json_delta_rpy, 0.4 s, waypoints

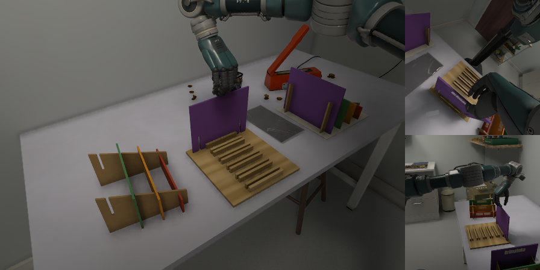R 548 -404 210, 13 -8 -99, -91 40 -15, 16, tips 15 31 124, 21 62 125, 4 62 125, -12 63 121, -28 65 109. Base. Camera 293 201 544, 37 -70 -61, -89 -45 -4

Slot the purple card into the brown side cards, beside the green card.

{"arm": {"position": {"x": 1.1, "y": 0.6, "z": -51.5}, "thumb": {"thumb_x": -0.1, "thumb_y": 0.1, "thumb_z": 0.0}, "index": {"index_x": 0.0, "index_y": -0.1, "index_z": 0.0}, "middle": {"middle_x": 0.0, "middle_y": 0.1, "middle_z": 0.1}, "little": {"little_x": 0.1, "little_y": 0.1, "little_z": 0.0}}}
